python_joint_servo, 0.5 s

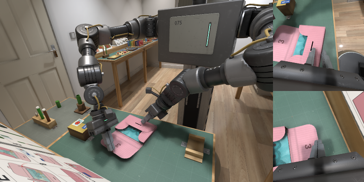R joints 91 24 -122 83 -29 7 -119, 625 -112 840, 20 45 -87, 98 -1 22, 0. L joints 85 7 -120 112 -25 -32 -99, 419 -88 834, 21 -58 -79, -96 1 -27, 22. Torso joints 730. Camera 839 213 1265, -69 -56 -46, -59 80 -8
right.servo_j([1.590, 0.414, -2.126, 1.450, -0.514, 0.121, -2.075])
right.gripper.move(0.000)
left.servo_j([1.477, 0.121, -2.087, 1.951, -0.440, -0.562, -1.732])
left.gripper.move(0.022)
torso.move(0.730)

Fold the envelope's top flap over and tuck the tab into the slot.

right.servo_j([1.606, 0.553, -2.142, 1.844, -0.334, -0.421, -2.224])
left.servo_j([1.475, 0.118, -2.089, 1.946, -0.446, -0.557, -1.726])
